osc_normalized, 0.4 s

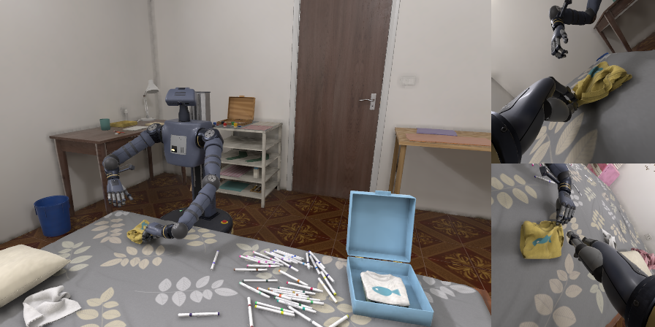R 539 -49 148, 1 0 -100, 53 85 0, 0, tips 65 96 79, 23 81 105, 5 85 111, -13 79 106, -32 69 91. L 582 196 36, 2 -59 -81, -2 81 -59, 0, tips 18 -51 120, 22 -60 127, 4 -44 119, -12 -48 122, -28 -50 110. Base. Camera 1508 1233 791, -84 -46 -28, -48 88 0

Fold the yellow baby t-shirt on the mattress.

[0.000, 0.000, 0.000, 0.000, 0.000, 0.000, 1.00, 0.000, 0.000, 0.000, 0.000, 0.000, 0.000, 0.000, 0.000, 0.000, 0.000, 0.000, 0.000, 0.000, 0.000, 0.000, 0.000, 0.000, 0.000, 0.000, 0.000, 0.000, 0.80, -0.041, 0.298, 0.150, 0.014, -0.187, 0.078, -0.001, -0.097, 0.037, 0.000, -0.076, -0.001, 0.000, -0.048, 0.000, 0.000, 0.000, 0.000]
